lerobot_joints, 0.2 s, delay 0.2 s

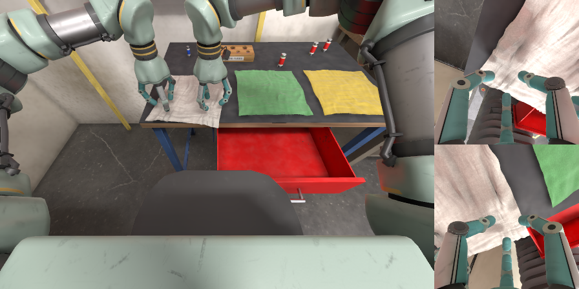R joints 119 4 -117 81 -82 87 12, 519 17 847, -1 0 -100, -89 -46 1, 47, tips 0 -31 146, 28 16 147, -27 16 147. L joints 103 36 -90 98 -119 118 -10, 517 179 847, -1 0 -100, 84 -54 -1, 47, tips 0 31 147, 27 -16 146, -28 -16 146. Torso joints 163. Base. Head 0 55. Camera 112 -2 1188, 56 0 -83, 0 -100 0
{"right_j1.pos": 119.3, "right_j2.pos": 4.0, "right_j3.pos": -117.2, "right_j4.pos": 81.5, "right_j5.pos": -81.7, "right_j6.pos": 86.8, "right_j7.pos": 12.5, "right_grip.pos": 33, "right_thumb_x.pos": 0.0, "right_thumb_y.pos": -30.9, "right_thumb_z.pos": 146.2, "right_index_x.pos": 27.7, "right_index_y.pos": 16.2, "right_index_z.pos": 146.7, "right_middle_x.pos": -27.4, "right_middle_y.pos": 16.1, "right_middle_z.pos": 146.7, "left_j1.pos": 102.6, "left_j2.pos": 36.4, "left_j3.pos": -90.2, "left_j4.pos": 97.6, "left_j5.pos": -119.1, "left_j6.pos": 117.8, "left_j7.pos": -10.5, "left_grip.pos": 33, "left_thumb_x.pos": 0.0, "left_thumb_y.pos": 31.4, "left_thumb_z.pos": 146.6, "left_index_x.pos": 27.4, "left_index_y.pos": -16.1, "left_index_z.pos": 146.4, "left_middle_x.pos": -27.5, "left_middle_y.pos": -16.1, "left_middle_z.pos": 146.4, "t1.pos": 162.9, "forward.pos": 0.0, "left.pos": 0.0, "turn_left.pos": 0.0, "pan.pos": -0.1, "tilt.pos": 55.1}

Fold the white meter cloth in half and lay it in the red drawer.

{"right_j1.pos": 117.6, "right_j2.pos": 1.6, "right_j3.pos": -118.7, "right_j4.pos": 70.9, "right_j5.pos": -81.1, "right_j6.pos": 90.5, "right_j7.pos": 6.3, "right_grip.pos": 32, "right_thumb_x.pos": 0.0, "right_thumb_y.pos": -30.7, "right_thumb_z.pos": 146.1, "right_index_x.pos": 27.2, "right_index_y.pos": 15.7, "right_index_z.pos": 146.6, "right_middle_x.pos": -26.7, "right_middle_y.pos": 15.5, "right_middle_z.pos": 146.4, "left_j1.pos": 103.8, "left_j2.pos": 31.5, "left_j3.pos": -93.2, "left_j4.pos": 84.0, "left_j5.pos": -118.6, "left_j6.pos": 116.6, "left_j7.pos": -21.6, "left_grip.pos": 33, "left_thumb_x.pos": 0.0, "left_thumb_y.pos": 31.8, "left_thumb_z.pos": 146.4, "left_index_x.pos": 27.7, "left_index_y.pos": -16.2, "left_index_z.pos": 146.5, "left_middle_x.pos": -27.5, "left_middle_y.pos": -16.0, "left_middle_z.pos": 146.4, "t1.pos": 162.9, "forward.pos": 0.2, "left.pos": 0.2, "turn_left.pos": 0.0, "pan.pos": -0.1, "tilt.pos": 55.0}
